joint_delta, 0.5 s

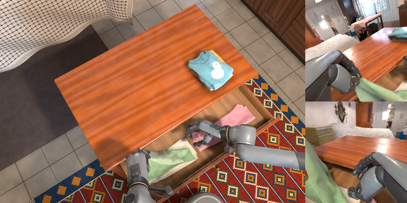R joints -2 54 -45 109 29 -11 55, 462 -137 784, 3 63 -78, 99 11 12, 31, tips 17 23 124, 26 70 125, 6 71 125, -15 71 121. L joints 10 54 -47 133 8 -55 67, 473 81 925, 12 -28 -95, -97 18 -18, 0, tips 16 -47 120, 24 -54 124, 6 -56 124, -13 -50 121. Torso joints 694. Base. Camera 348 119 1834, 31 -18 -93, -53 -85 -1

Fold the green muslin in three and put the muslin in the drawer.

R640612352498647614517502t500499500i500501500m500501500r500501500 L532545511557571499472500t504479489i499517492m500509496r500500500 B500500500
